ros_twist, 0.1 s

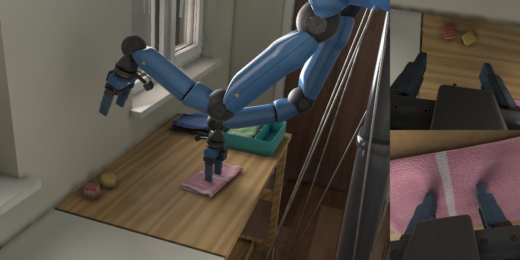R 441 -14 21, 0 0 -100, 9 100 0, 63. L 687 297 352, 38 0 -93, 1 -100 0, 84. Base. Camera -154 1469 875, 39 -84 -39, -90 -43 4

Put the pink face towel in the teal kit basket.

right_twist: {linear: {x: 0.003, y: 0.001, z: -0.003}, angular: {x: 0.00, y: 0.00, z: 0.00}}
right_gripper: {position: 0.060}
left_twist: {linear: {x: 0.000, y: 0.000, z: 0.000}, angular: {x: 0.00, y: 0.00, z: 0.00}}
left_gripper: {position: 0.084}
cmd_vel: {linear: {x: 0.000, y: 0.000}, angular: {z: 0.00}}
